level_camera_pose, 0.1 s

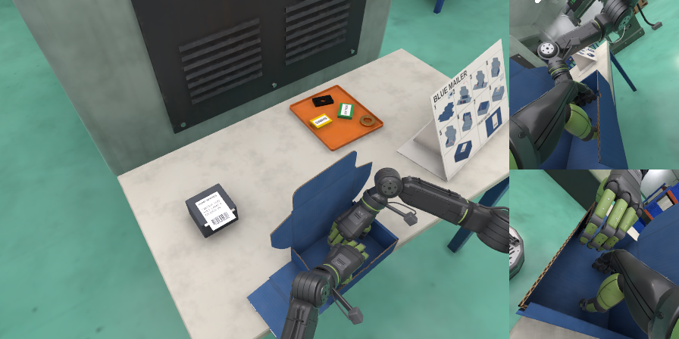R 216 972 510, -2 100 1, -83 -1 -56, 71, tips 16 3 124, 21 88 125, 4 88 125, -12 90 122, -27 89 109. L 200 928 413, 24 94 25, -67 35 -66, 59, tips 13 -10 124, 21 -84 126, 4 -85 125, -12 -85 121, -26 -83 111. Base. Camera 989, -5 77 63, 100 6 0
R554743377498600501417499444071t500500500i500500500m500500500r500500500l500500500 L550732353524594525433535434059t500500500i500500500m500500500r500500500l500500500 B500500500

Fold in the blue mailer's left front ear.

R554746377499600500417499444068t499504500i501500500m500500501l499503499 L550732353524594525434535434059t503499500r500499500l499496499
